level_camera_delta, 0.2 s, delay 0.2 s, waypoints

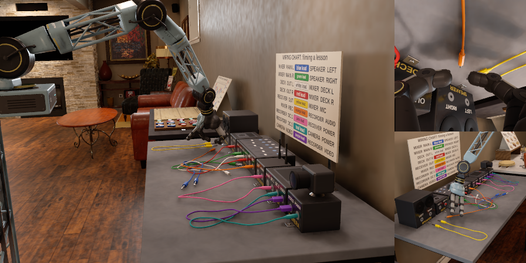R 64 418 1769, 14 90 41, -84 -11 53, 23, tips 0 -24 158, 30 125 157, 0 22 160, -30 125 157. Camera 469, -1 20 98, 100 3 0

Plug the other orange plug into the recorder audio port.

R492539506500505500501t500500500i500499500m500501500r500500500
